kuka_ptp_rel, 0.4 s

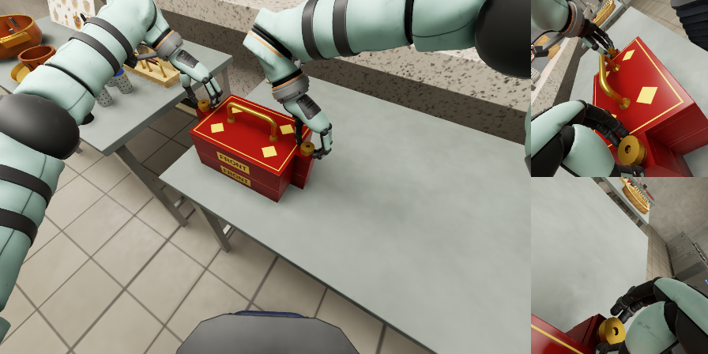R joints 129 26 -117 71 -90 127 -41, 508 -72 138, 0 0 -100, -66 -75 0, 33, tips 12 16 104, 20 62 105, 6 62 105. L joints 92 41 -48 41 146 -117 -41, 649 178 138, 0 0 -100, 20 98 0, 33, tips 13 -16 104, 20 -62 105, 5 -62 105. Torso joints 155. Base. Camera 203 4 473, 56 3 -83, 4 -100 -1

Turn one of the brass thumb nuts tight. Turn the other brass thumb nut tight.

R: PTP_REL {A1 0.82, A2 0.33, A3 -0.09, A4 0.17, A5 0.24, A6 0.90, A7 -0.30}
R: GRIP(34.2)
L: PTP_REL {A1 0.39, A2 0.40, A3 0.05, A4 0.74, A5 0.51, A6 -0.44, A7 1.04}
L: GRIP(32.8)
